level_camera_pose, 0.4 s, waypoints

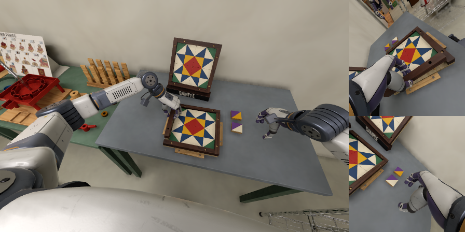R 357 470 289, 0 100 -1, 12 1 99, 60, tips 15 9 124, 24 85 125, 6 85 126, -10 40 66, -21 39 60. L -14 562 422, 0 100 -1, -98 0 21, 17, tips 16 -30 124, 23 -62 125, 6 -62 125, -10 -43 56, -22 -42 51. Base. Head 12 53. Camera 1432, 0 80 60, 100 0 0
R589618322500600499512501599060t500500500i500500500m500500500r500500500l500500500 L497640356500600499402500521017t500500500i500500500m500500500r500500500l500500500 B500500500 E500500

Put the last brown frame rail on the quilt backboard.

Ri500501500m500501500 L496641356500600501403500523003t501487496i499506498m500506498r500501500l501501501
